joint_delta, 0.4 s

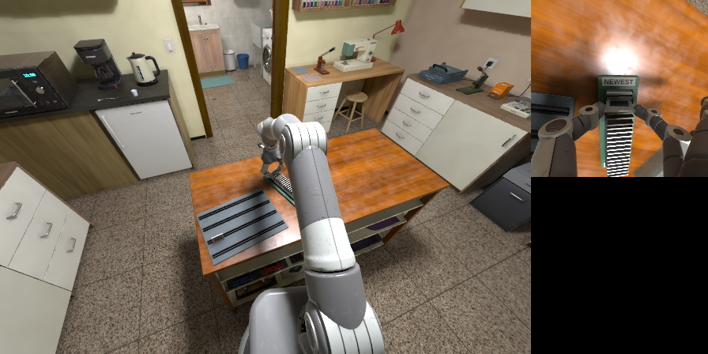R joints -6 56 3 68 -29 63 52, 766 54 75, 7 -12 -99, 56 -81 14, 45, tips 0 -35 176, 30 126 155, 0 34 178, -30 126 155. Torso joints 763. Camera 20 151 832, 68 -5 -73, -7 -100 0

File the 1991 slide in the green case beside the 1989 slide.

R529526521465518529455486t500502500i500500500m500495499r500499501
